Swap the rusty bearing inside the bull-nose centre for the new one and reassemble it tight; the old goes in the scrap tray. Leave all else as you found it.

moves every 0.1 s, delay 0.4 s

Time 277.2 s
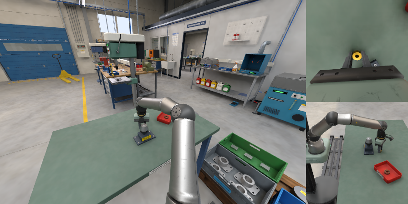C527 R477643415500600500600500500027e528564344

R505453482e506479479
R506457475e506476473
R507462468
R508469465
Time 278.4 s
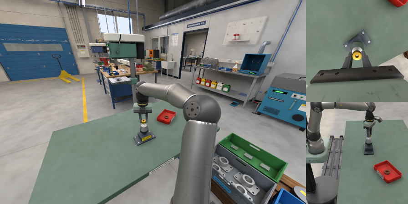C527 R482610392500600500600500500027e532543317

R501501501
R500504501
R500507501500504500500
R500505501500523500500
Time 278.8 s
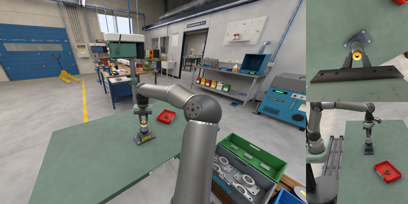C527 R482612391500600500600500500027e532543317

R500502500500543500500
R500502500501552500500
R500502500501554500500
R500502501500555500500e489496495
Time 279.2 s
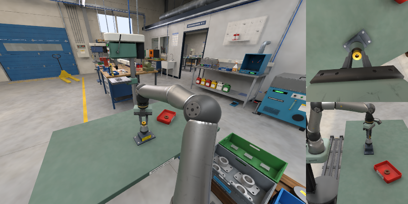C527 R482613392500600500600500493027e532543317

R500502501500555500500
R500502501500555500500
R500502501500555500500
R499502501500554500500
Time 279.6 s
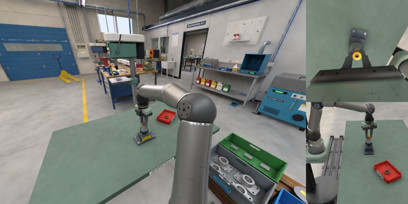C527 R482613392500600500574500433027e527540314

R499501501500554500500
R499501501500555500500e494499498
R500501501500555500500
R500501501500555500500
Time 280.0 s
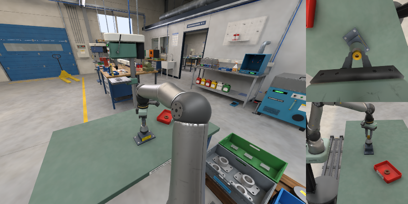C527 R482614391500600500491500400027e522539312

R500501502500555500500
R500501502500555500500
R500501502500555500500
R500501502500554500500
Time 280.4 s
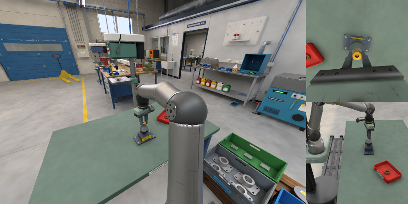C527 R482613391500600500421500439027e518538310

R500501502500554500500
R500501502500555500500
R501501501500555500500e497500499
R501501501500555500500
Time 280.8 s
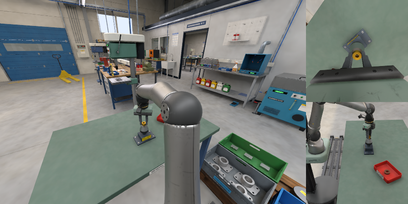C527 R482614391500600500401500517027e515537309

R501501501500555500500
R501501501500555500500
R501501501500555500500
R501501500500554499500
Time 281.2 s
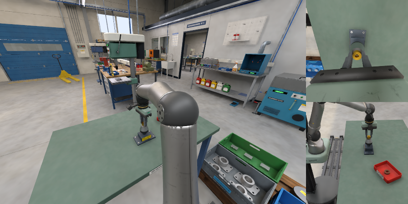C527 R482614391500600500445500584027e512537308

R501501500500554500500
R501501500500554500500
R501501500500551500500
R501499500500532500500
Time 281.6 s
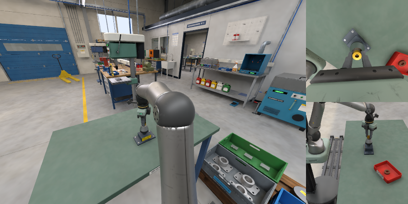C527 R482614391500600500525500597027e510537307

R501498500
R501497499
R501497499499500500500
hold
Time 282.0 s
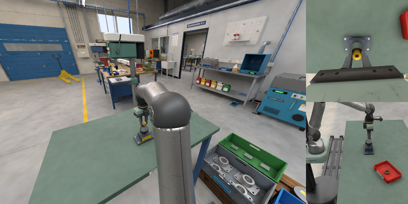C527 R482614391500600501584500554027e507536306

hold
R500500500500500500500
hold
hold
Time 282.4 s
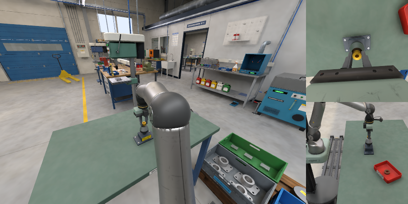C527 R482614391500600500586500550027e507536306

hold
R501498500500477500510
R501498499500455500500
R500498499500448500500
R499500500500448500500
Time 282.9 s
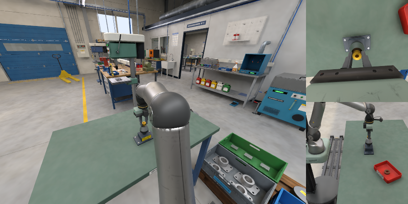C527 R482614391500600500587500550027e507536306

R500500501500447500500
R500500500500447500500
R500501500500447500500
R500501500500447500500
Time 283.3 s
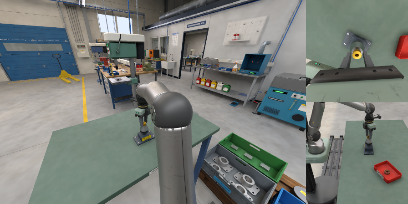C527 R482613391500600500540500591037e508536306

R500501500500448500500e508501503
R500500500500448500500
R500500500500447500500
R499500500500447500500
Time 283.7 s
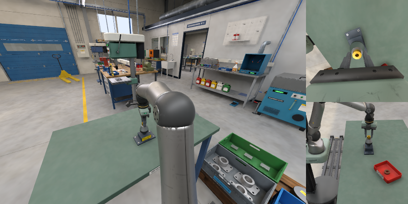C527 R482613391500600500462500593037e510536307

R500500500500448500500
R500500500500447500500
R500500500500447500500
R501501500500447500500
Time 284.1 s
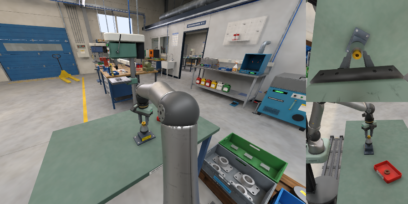C527 R482613391500600500407500537037e513537308

R500500500500447500500e509502503
R499500500500448500500
R500500500500448500500
R500501500500447500500
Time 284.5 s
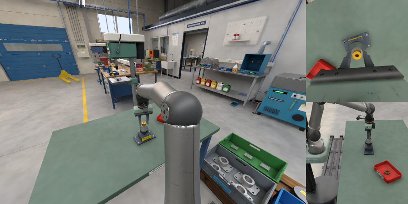C527 R482613391500600500409500460037e515537309

R501501500500447500500
R500500500500447500500
R499500499500448500500e511502504
R500500500500448500500
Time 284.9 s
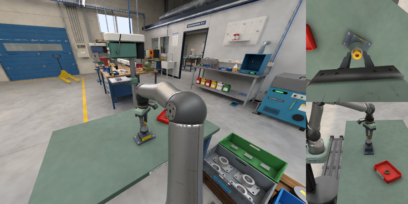C527 R482613391500600500465500406037e518538310

R501501501500447500500
R500500500500447500500
R500500500500447500500
R500500500500451501500
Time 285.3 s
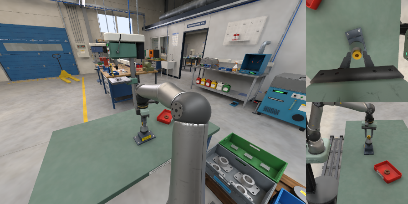C527 R482614391500600500543500410037e522539312

R500500500500470501500
R500501500500493500463
R499500500500521500500
R500500500500542500500e492497495
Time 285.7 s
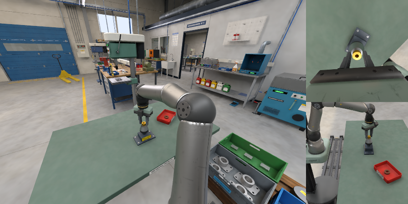C527 R482614391500600500595500468037e526540314

R500500500500551500500
R500500500500553500500
R500500500500553499500
R500500500500553500500
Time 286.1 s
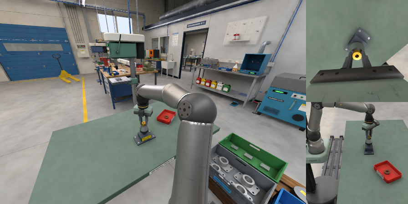C527 R482614391500600500593500463027e527540314

R500500500500553500500
R500500500500553500500
R500500500500553500500
R500500500500552500500e495499499
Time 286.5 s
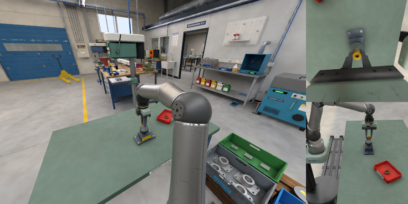C527 R482614391500600500538500408027e522539312

R500500500500552500500
R500500501500553500500
R500500501500553500500
R500500501500553500500
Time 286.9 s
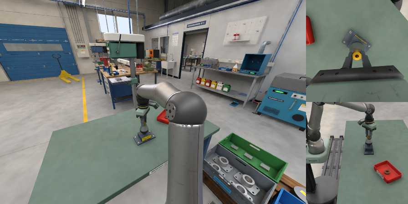C527 R482614391500600500460500408027e518538310

R500500501500553500500
R500500501500553500500
R500500501500553500500
R500500501500553500500
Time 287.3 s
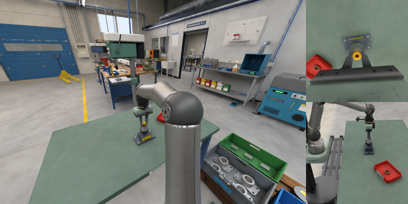C527 R482614391500600500406500465026e515537309

R500500501500552500500
R501500501500552500500e498500500
R501500501500553500500
R501500501500553500500
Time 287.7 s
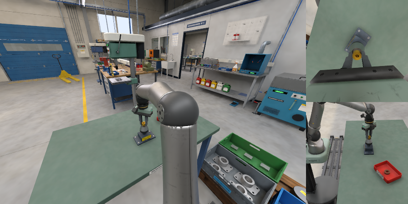C527 R482614391500600500410500543026e512537308

R501500501500553500500
R501500500500553500500
R501500500500553500500
R501500500500553500500
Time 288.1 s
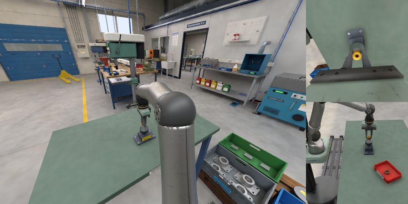C527 R482614391500600500467500595026e511537308

R501500500500553500500
R501500500500549500500
R501500500500530500500
R501500500500511500500
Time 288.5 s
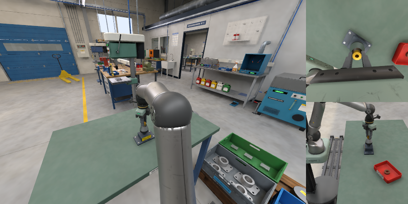C527 R482614391500600500545500589026e508537307

hold
hold
R500500500500477500511
R500500500500455500500e507500502
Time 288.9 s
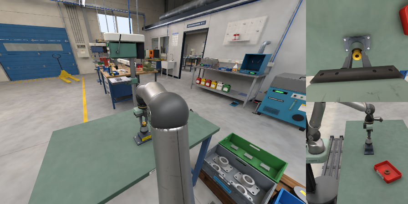C527 R482614391500600500586500551026e506536306

R500500500500447500500
R501500500500447500500
R500500499500447500500
R500500500500447500500
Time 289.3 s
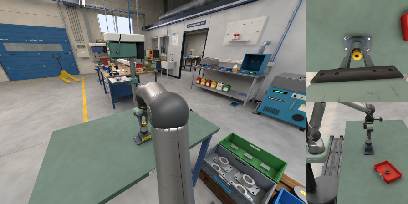C527 R482614391500600500573500568037e506536306

R500500500500447500500
R500500500500448500500
R499500500500448500500
R500500500500447500500
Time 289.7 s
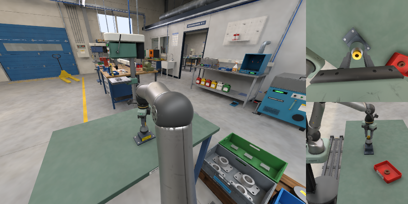C527 R482614391500600500502500600037e509537307

R500500500500447500500e509501503
R500500500500447500500
R500500500500447500500
R500500500500447500500
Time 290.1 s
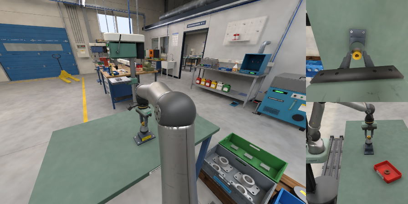C527 R482614391500600500430500571037e511537307

R500500500500448500500
R500500500500448500500
R500500500500447500500
R500500500500447500500
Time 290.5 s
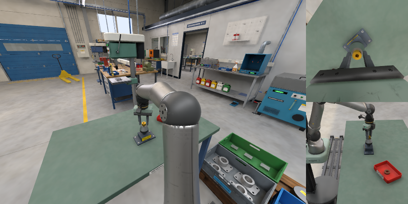C527 R482614391500600500400500498037e514537308

R500500500500448500500e509502504
R500500500500448500500
R501500500500447500500
R500500500500447500500
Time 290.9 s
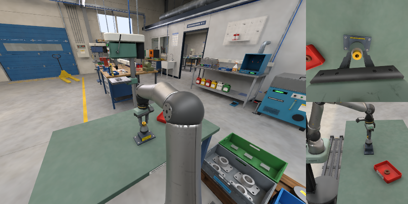C527 R482614391500600500432500427037e516537309

R500500500500447500500
R500500500500448500500
R500500500500448500500e512503505
R500500500500447500500
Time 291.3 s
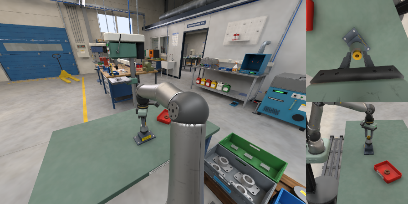C527 R482614391500600500505500400037e520538311

R500500500500447500500
R499500500500451500500
R500500500500470500500
R500500500500493500463
